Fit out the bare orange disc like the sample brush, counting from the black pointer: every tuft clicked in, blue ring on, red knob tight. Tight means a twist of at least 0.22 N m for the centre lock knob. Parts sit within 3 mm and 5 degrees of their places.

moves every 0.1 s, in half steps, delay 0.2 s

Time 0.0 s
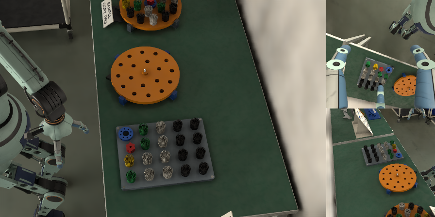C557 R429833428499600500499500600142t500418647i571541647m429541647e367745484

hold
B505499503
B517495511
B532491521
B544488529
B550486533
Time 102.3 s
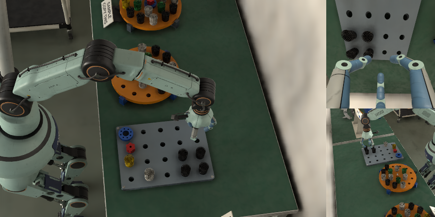C557 R543879462500600501533500594050t500467647i529516647m472517646e461787470

R510546481
R502528496
hold
hold
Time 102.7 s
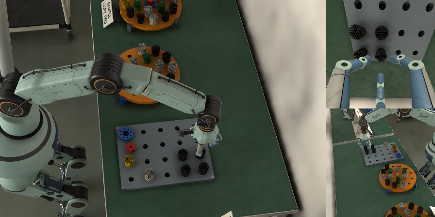C557 R546888455500600500534500594050t500467647i529516647m472517646e465794467

hold
R500500500
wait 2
R496528500t500505500i496498500m504498500
R492556501
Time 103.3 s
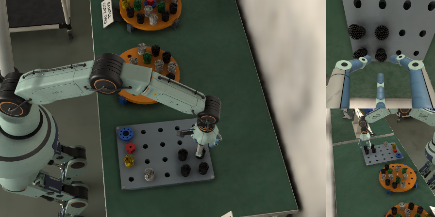C557 R546888455500600500534500594050t500467647i529516647m472517646e465794467

R494558501t500505500i496498500m504498500
R498540500500502500500t500505500i496498500m504498500
R498520500t500505500i496498500m504498500
Rt500505500i496498500m504497500
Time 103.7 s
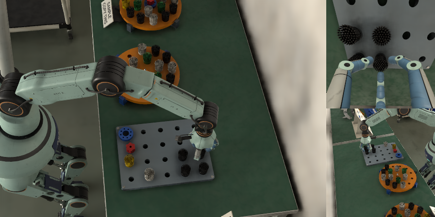C557 R545899456500600500534500594039t500473647i524514647m476514646e467797467

Rt500505500i496498500m504497500
R500500500t500499500i496498500m499500500
Rt500502499i499499499m502499499
R500496500t500513494i485491492m516490492
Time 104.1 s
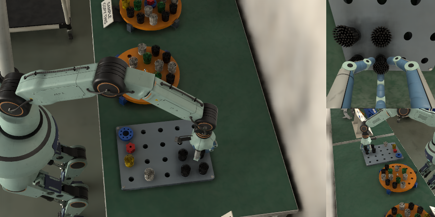C557 R545899456500600500535500594033t500477647i521512647m478513647e467798467

R500470500t500523489i475486485m527484484
R500440500t500523489i474485485m527484484
R498414504
R491404511i476485485
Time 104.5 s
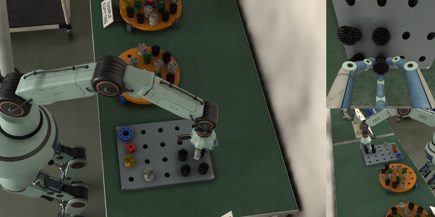C557 R545893456500600500535500594029t500479646i519511646m479512646e465794467

R476420538500502500500
R459444564500506502500t500524487i473483482m530482481
R447470583500508502500t500526485i470482478m533480477
R442490590502508502500t500529483i467480475m535479474
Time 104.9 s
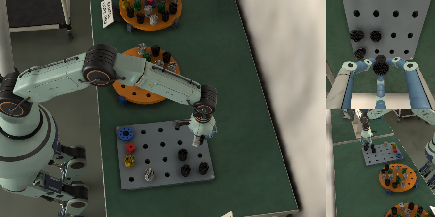C557 R540876463500600500537500593029t500479646i519511646m479512646e458782472

R440500592502508500500
R442500590500508500500
R442500590500506502500
R442500590502506502500
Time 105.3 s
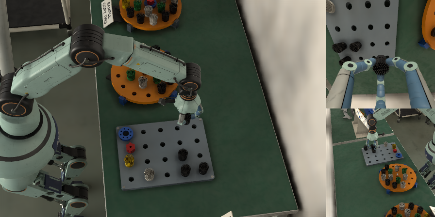C557 R528875483501600499542500591028t500479646i518511645m479512646e449772480

R442500590502508500500
R440500592502508500500t500526485i470481479m533480477
R440500590502508502500t500527485i469481478m534480476
R442500590502508502500t500528483i468480476m535479474
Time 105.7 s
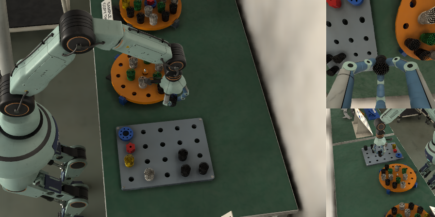C557 R515875504501600500547500588028t500479646i518511645m479512646e441765487

R444500591502508502500
R442500590502508502500
R442500590500508500500
R442500590500508500500
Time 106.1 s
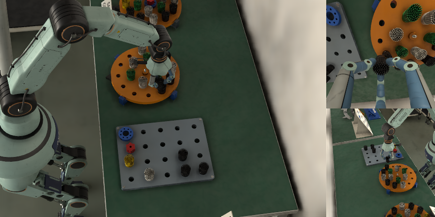C557 R502875524500600500553500585028t500480645i518512645m479512646e435762494

R442500590502508502500t500523488i473482482m530482480
R444500589502508502500i474483483m530482481
R442500590502508502500t500522489i475483484m529483482
R442500590502506500500t500523488i474483483m530482481
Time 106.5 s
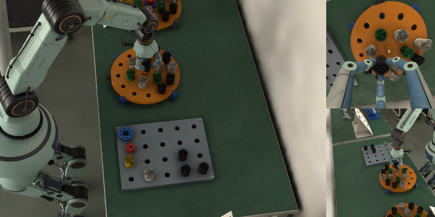C557 R489875544500600499558500581029t500479646i519512645m479512646e430762501

R444500589502506500500t500522489m529483482
R449502581502508502500t500523488m530482481
R461508562t500526485i470481479m533481477
R475512542502502500500t500523488i474483483m530482481
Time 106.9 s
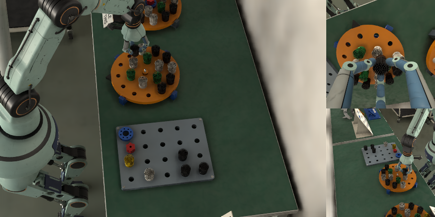C557 R477875564500600499563500578029t500479646i519511645m479512646e427763509

R488508519502502500500m529483482
Rt500520490i477485486m526484484
R500500500
hold
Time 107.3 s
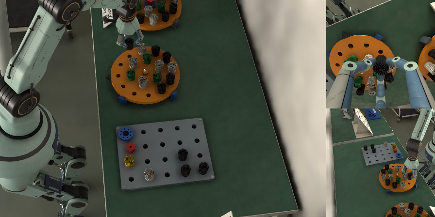C557 R473876569500600500564500577029t500479646i519511645m479512646e427764512

hold
hold
R498524500
R498548500
R500550500
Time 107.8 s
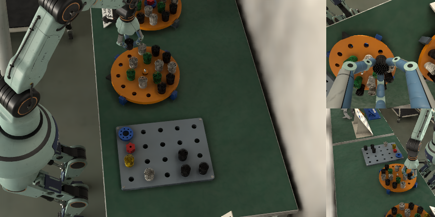C557 R473878569500600500564500577029t500479646i519511645m479512646e428765513

R500542500
R500532500
R500526500
R500522500
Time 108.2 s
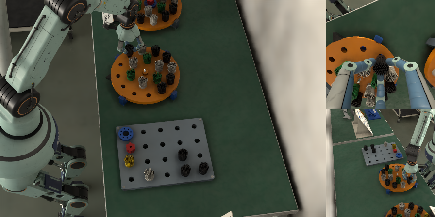C557 R473888569500600500564500577029t500479646i519511645m479512646e431769516

R500524500
R500524500
R500522500t499522489i475484485m528484483
R500524500t500525486i471483480m531482480
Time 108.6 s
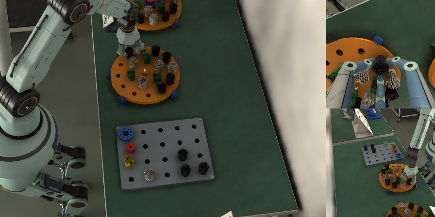C557 R473892569500600501564500577029t500479646i519511645m480512645e432770518

Rt500528484i468481477m533481477
Rt500529483i467481475m534480475
Rm534480476
R502518500t500522489i474485484m527484484
R502510500t500508497i490494496m510494496
R500500500t500499500i501500500m499500500
R500498500t500497500i502501500m498501500
